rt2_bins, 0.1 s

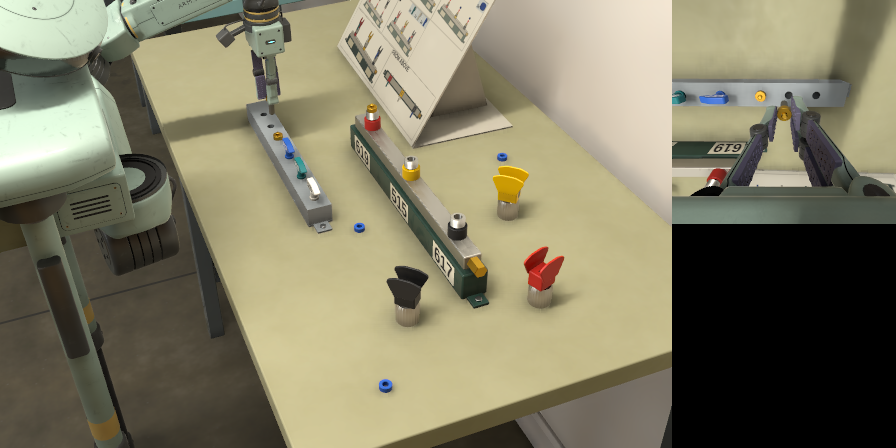R 540 282 116, 0 0 -100, 1 100 0, 17. Base. Camera 170 -1153 921, 25 75 -61, 93 -35 -5

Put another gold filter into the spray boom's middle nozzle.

0 135 113 134 128 128 128 230 128 128 128
